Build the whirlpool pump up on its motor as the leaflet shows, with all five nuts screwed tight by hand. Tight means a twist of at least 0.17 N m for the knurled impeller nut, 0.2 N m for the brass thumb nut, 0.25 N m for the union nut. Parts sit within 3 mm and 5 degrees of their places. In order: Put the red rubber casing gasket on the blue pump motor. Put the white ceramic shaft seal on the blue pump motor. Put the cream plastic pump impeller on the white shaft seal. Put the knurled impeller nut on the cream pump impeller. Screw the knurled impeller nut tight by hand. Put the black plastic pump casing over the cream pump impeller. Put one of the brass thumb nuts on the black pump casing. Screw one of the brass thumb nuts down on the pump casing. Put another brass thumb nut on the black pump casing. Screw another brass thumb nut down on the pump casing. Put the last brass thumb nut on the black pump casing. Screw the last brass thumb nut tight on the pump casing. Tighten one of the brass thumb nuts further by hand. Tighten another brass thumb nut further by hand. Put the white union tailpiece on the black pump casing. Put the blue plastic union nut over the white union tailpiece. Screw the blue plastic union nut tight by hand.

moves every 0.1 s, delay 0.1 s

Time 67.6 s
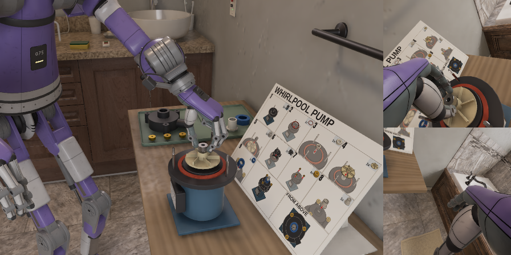C527 R420592371500600500585500447096t515488623i521606624m504606625r487607622e348586415 L508597425499600499403500525023t514472624i523435624m506434625r490457556e472570505

L499500500502442500500t501499499e489475450
L499500500502447500500e498465456
L500500500502451500500e502456460
L501499500501462500500t500503501i501502501m500503501r500503510e505457470
L501498501501479499500e506471485
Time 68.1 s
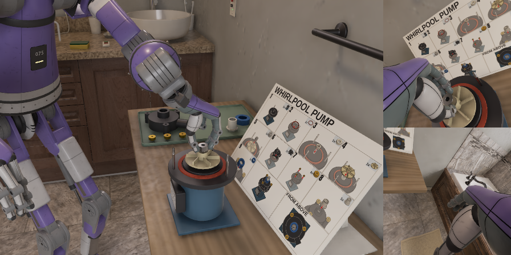C527 R420592371500600500585500447096t515488623i521606624m504606625r487607622e348587415 L508598424499600500422499437022t515471623i523436625m506434625r490457556e468558483

L500499502500494500500i500503500m500504500
Lt501497500i500501500m500501500
L501499499500511500500t501487498i499505499m500505498r500500499e511499511
L501500499500532500500t500496500i500501500m500502500r500500501e525503531
L501500500500550500500t501494499i499504499m500503499r500500499
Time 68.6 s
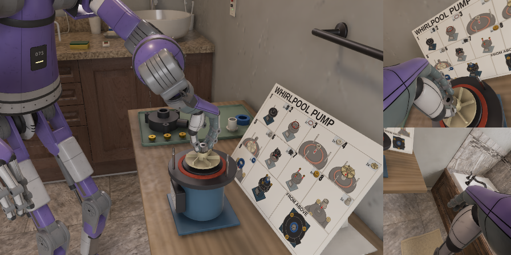C527 R419592371500600500585500447096t515488623i521606624m504606625r487607622e348587415 L508597424501600500423500436016t515470624i524440625m506439625r490460565e471551480

L500501502500558501500t502484495i499507498m500508497r500500498
L500501501500559501500t501478492i498509496m500510495r500500497e528503554
L500501501500558501500t500481493i499508497m500508496r500500497
L500500501500558500500t499481494i499509497m500508497r500500497
L500500501500559500500t499482494r500500497
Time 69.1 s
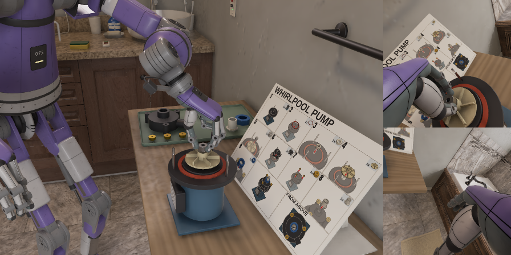C527 R419592371500600500585500447096t515488623i521606624m504606625r487607622e348586415 L508597424500600500405500530014t517469624i523441625m506440624r490460562e485553505

L500500501499558500500r500500497
L500501501499557501500t498484495i498508498r500499497
L501501502500554501500t498486496i498507498m499508497r500499497
L501501501500550500500t499488497m499507498
L501501501499548500500t499489497r500499498
